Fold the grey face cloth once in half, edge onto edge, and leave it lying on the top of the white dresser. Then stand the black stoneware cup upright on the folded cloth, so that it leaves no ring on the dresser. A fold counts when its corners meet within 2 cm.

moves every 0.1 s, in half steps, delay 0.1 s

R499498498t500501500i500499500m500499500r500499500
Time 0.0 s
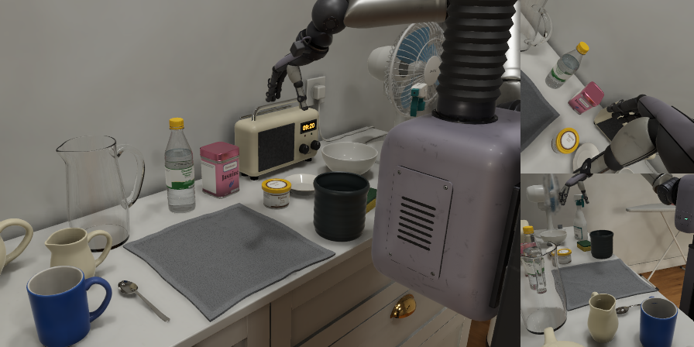C522 R515565499500600500433500574081t513490603i518589604m503590605r489590602e604516464

R496506498t500509501i500491501m500491500r500491500
R492516498t500511501i500487501m500488500r500488500
R483536500t500515501i500486501m500488500r500488500
R472556502501502502500t500513500i500488500m500488500r500489500
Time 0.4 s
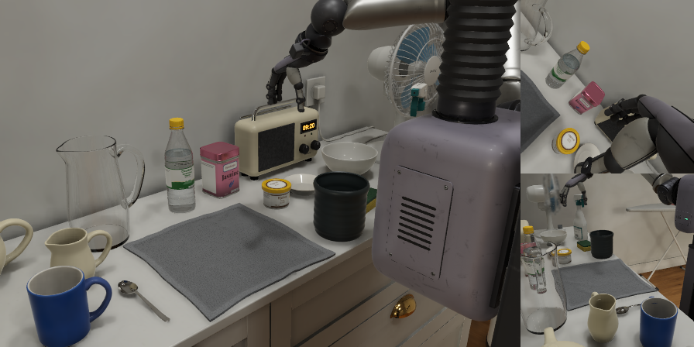C522 R513567499500600500433500574065t513500605i518576606m503579605r489579602e602516464

R462580504t500512500i500489500m500488500r500488500
R453602505503502501500t500512500i500490500m500488500r500488500e438512523
R446616505503502501500t500501500i500500499m500498500r500493500e424518527
R443624509t501512498i500494499m500498499r500495500e415526528
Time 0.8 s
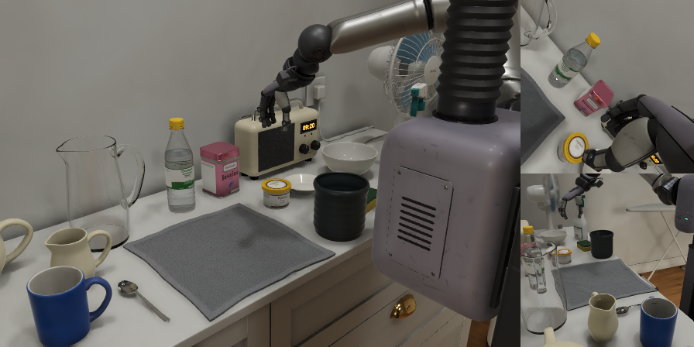C522 R506583500500600501434499575040t513513605i518565605m503566605r490565602e593517467

R445628511502502503500t500502500i500496500m500496500r500496500e414536529
R448628516t500503500e414548529
R456620517t500500501m500496500
R465606519t500511498i500494499m500498499
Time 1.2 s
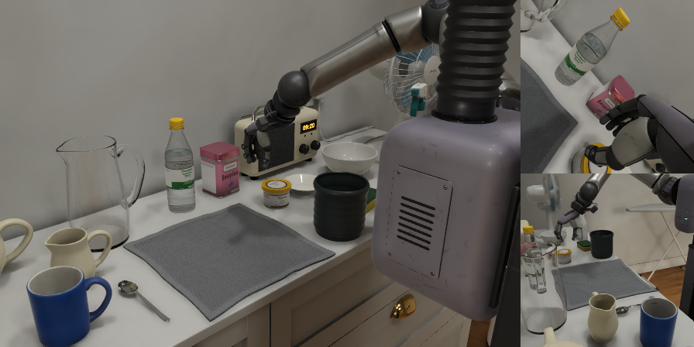C522 R498604503499600502435498576033t513517604i518561605m503563605r490562602e578524472

R472584516t502524493i500487497m500495498
R482560512t500499500i500501500m500499500
R488536508m500500501
hold
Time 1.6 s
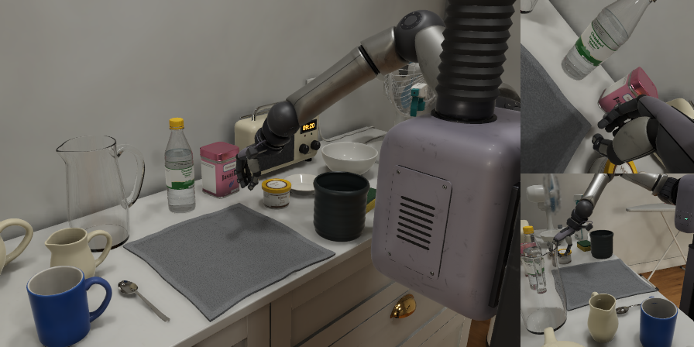C522 R494616506499600502435498576023t513524603i518558605m503560605r490562602e571530475

R497504499
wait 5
R499496496
hold
hold
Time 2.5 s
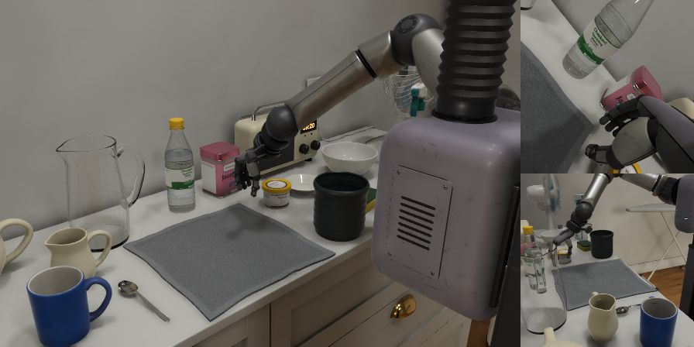C522 R494617506498600502435497576031t513518604i518561605m503561605r490562602e571531475

hold
R499500498
R499508498500502500500
R499520498500504500500
R497534499500508500500
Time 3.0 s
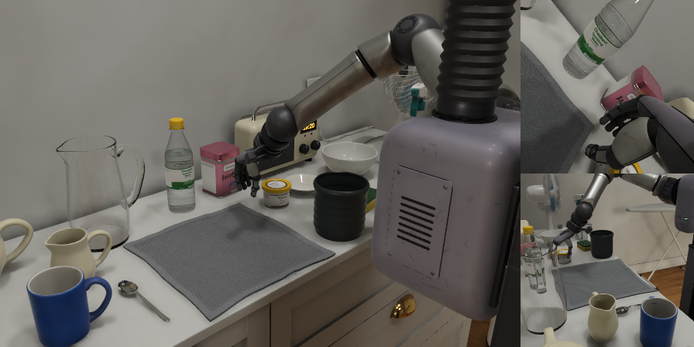C522 R494618506498600502436497576031t513518604i518561605m503561605r490562602e570532475

R497544499500508500500
R496544498
R499536498
R501524497
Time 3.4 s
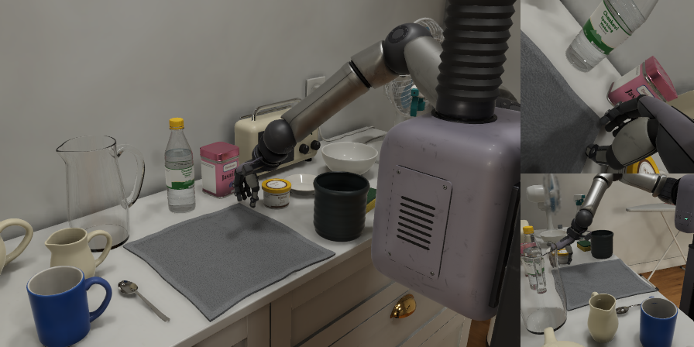C522 R493625506498600502438498579031t513518604i518561605m503561605r490562602e567536476

R501514497
R499508498
R499506498
R499504498
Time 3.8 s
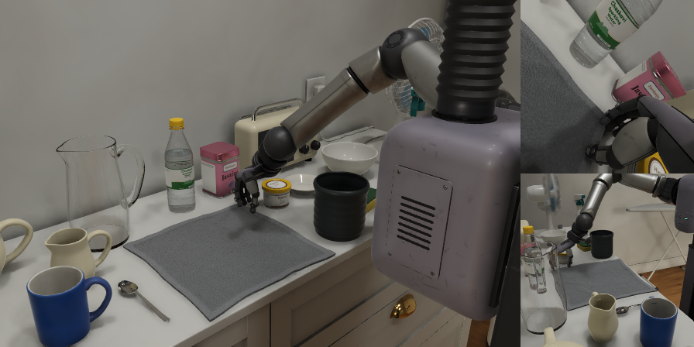C522 R493628506498600502438498579031t513518604i518561605m503561605r490562602e567538476

R499506498
hold
hold
hold
Rt500499500
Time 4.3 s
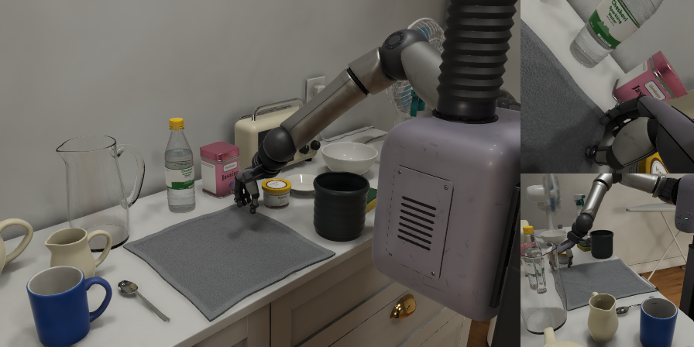C522 R493628506498600502438497579031t512518604i518561605m503561605r490562602e567538476

hold
hold
R501504497m500501500
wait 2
Rt500504500i500495500m500496500r500495500
R502504496
R503506493m500495500r500495500
R503506493t500504500i500495500m500495500r500494500
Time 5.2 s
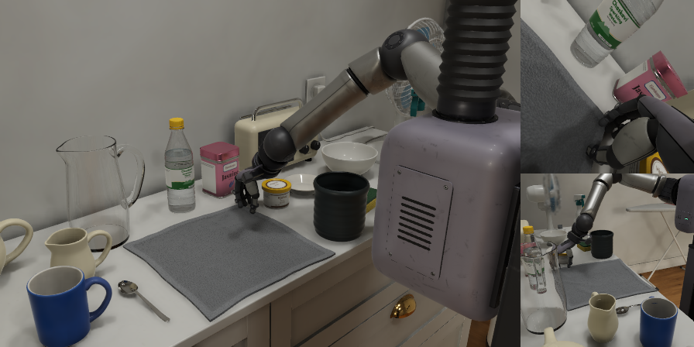C522 R493628506498600502438497579024t512520604i518557605m503557605r490556602e567538476

R503504493t501504500i500495500m500496500r500495500
R506504494i500495500m500496500r500494500
R506506494t501504500i500495500m500496500r500494500
R504506492t501504500i500495500m500496500r500494500
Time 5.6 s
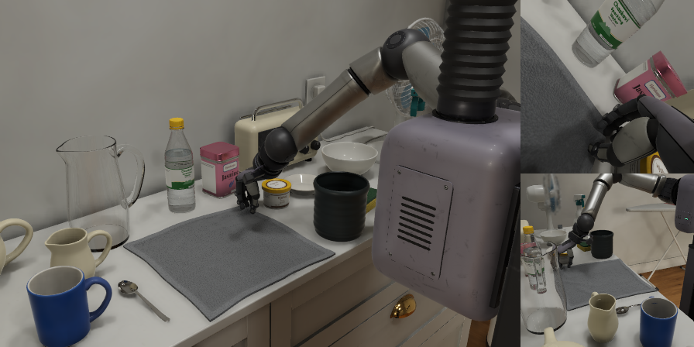C522 R494628505498600502438497579016t512524604i518552605m503552605r490550602e567538476

R504504492i500494500m500496500r500494500
R504504492t500504500i500494499m500496500r500494500
R504506492i500494500m500496501r500494500
Rt501504501i500494500m500496501r500494500
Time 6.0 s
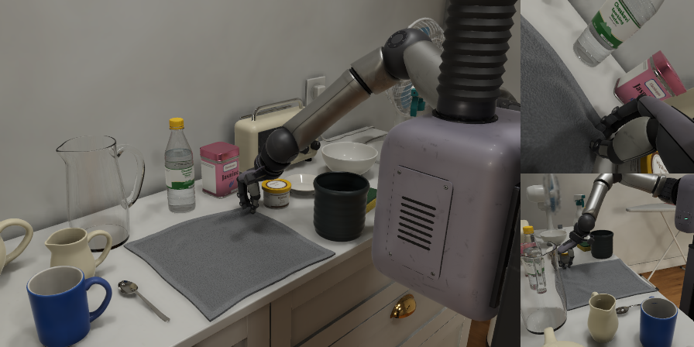C522 R494628504498600502438497579007t512527604i518546606m503547605r489543603e568537476

Rt501504500i500494499m500495500r500495499
R502506496t501505500i500492498m500494500
Rt501507500i500496499m500494500
Rt501503499m500494499
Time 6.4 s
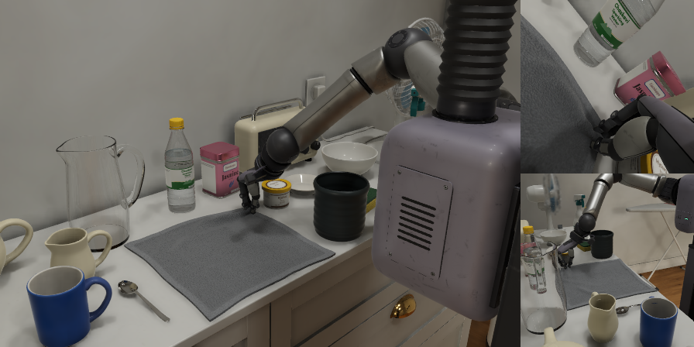C522 R494628504498600502438497579003t511528606i518543606m503543607r489538602e568537476

Rt502513496i499491497m500496498
Rt504528488i497482492m501492495
Rt506540478i496475486m501488492
Rt507541476i495476486
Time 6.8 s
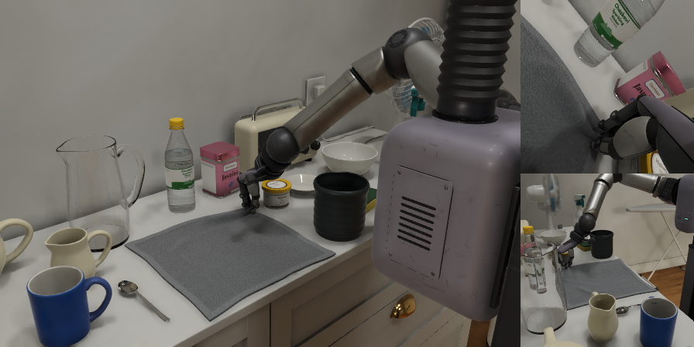C522 R495628504498600502438497579000t511529605i519541605m504542606r489538602e568537476

R499500498t507541476
R495496496502500499500
R490490490503498498500
R480474482507496496500
R469456472508494494500m500487492
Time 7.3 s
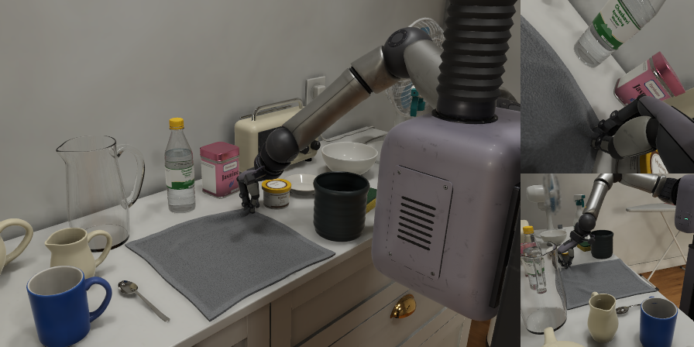C522 R494627503499600503438497578000t512530605i519542605m504542606r489538602e567536476

R459436465513492494500
R451424456514490493500
R443418452516490492500
R438418448518490490500
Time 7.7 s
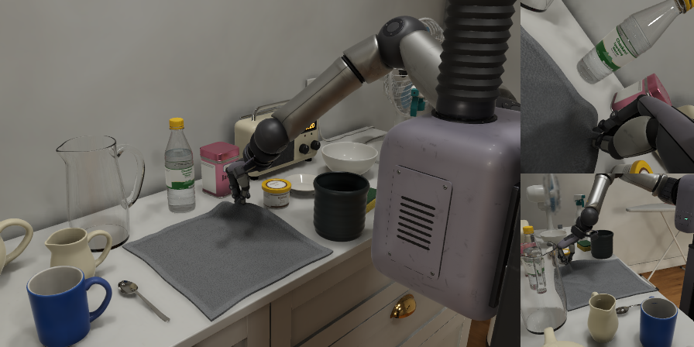C522 R486615497503599511434494575000t511530605i519542605m504542606r489538602e562529471

R431424448521488488500
R424432445523488487500
R419442441525488488500e431482448
R416452436527488489500
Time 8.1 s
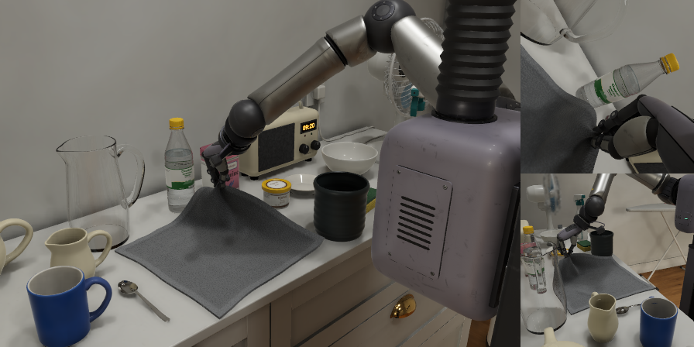C522 R476604490508597522429490570000t512530605i519542605m504542606r489538602e551523463

R415470432529488490500
R415490427531488489500
R418514422529488490500
R423532422528488491500e414546430
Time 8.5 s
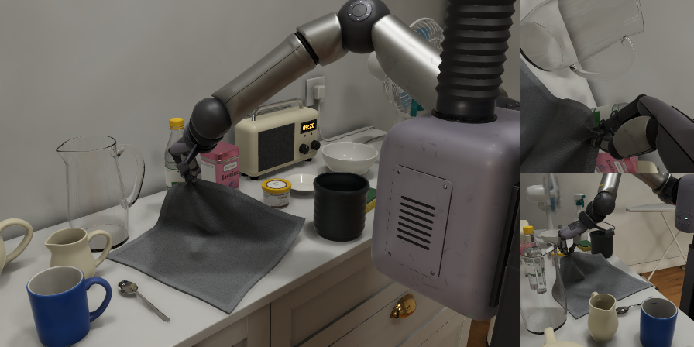C522 R461600480512592538424484563000t512530605i519542605m504542606r489538602e537524452

R432552425526490492500e421562437
R440564429523490494500e431580452
R451574439518492498500e448592473
R462580448512496499500e461600485
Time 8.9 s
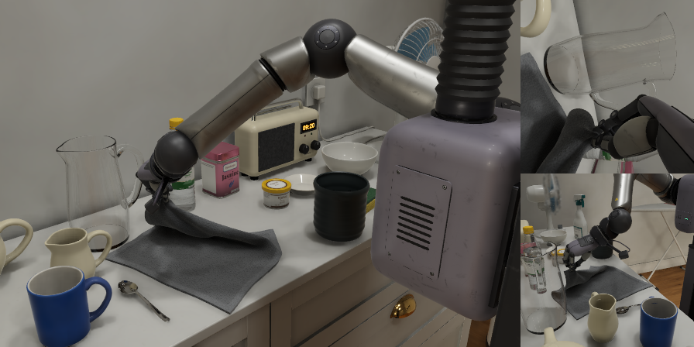C522 R450608468514584552419480555000t512530605i519542605m504542606r489538602e525536443

R474576462507498500500e474594494
R483566471504498499500e483582497
R489550481e490564500
R494534487e496544501
